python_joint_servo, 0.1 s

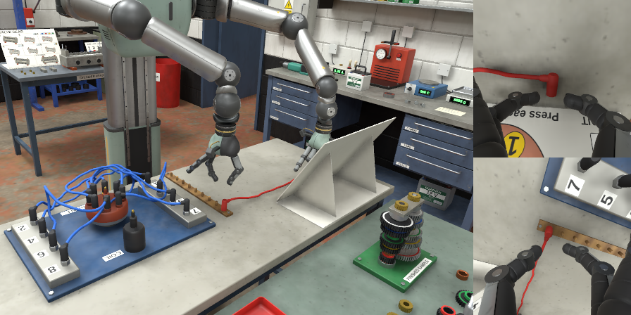R joints 88 -5 -122 62 -60 13 -53, 573 24 121, -1 0 -100, -84 -55 1, 29, tips 0 -24 145, 23 102 129, 0 23 147, -23 102 129. L joints 79 52 -123 67 -47 9 28, 523 491 31, 1 -1 -100, -15 99 -1, 30, tips 0 25 129, 23 -103 129, 0 -23 131, -23 -101 131. Torso joints 921. Base. Camera 1455 -568 672, -74 53 -41, 56 82 6
right.servo_j([1.544, -0.079, -2.134, 1.081, -1.053, 0.235, -0.919])
right.gripper.move(0.029)
right.move_thumb(0.000, -0.024, 0.145)
right.move_index(0.023, 0.102, 0.129)
right.move_middle(0.000, 0.023, 0.147)
right.move_ring(-0.023, 0.102, 0.129)
left.servo_j([1.377, 0.915, -2.151, 1.167, -0.826, 0.159, 0.497])
left.gripper.move(0.030)
left.move_thumb(0.000, 0.025, 0.129)
left.move_index(0.023, -0.103, 0.129)
left.move_middle(0.000, -0.023, 0.131)
left.move_ring(-0.023, -0.101, 0.131)
torso.move(0.921)
base.move(0.000, 0.000, 0.000)

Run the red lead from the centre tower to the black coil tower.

right.servo_j([1.471, -0.142, -2.201, 0.963, -0.993, 0.249, -1.032])
right.move_index(0.023, 0.103, 0.129)
right.move_middle(0.000, 0.023, 0.146)
right.move_ring(-0.023, 0.102, 0.130)
left.servo_j([1.376, 0.913, -2.151, 1.169, -0.827, 0.154, 0.501])
left.move_thumb(0.000, 0.024, 0.129)
left.move_ring(-0.023, -0.103, 0.129)
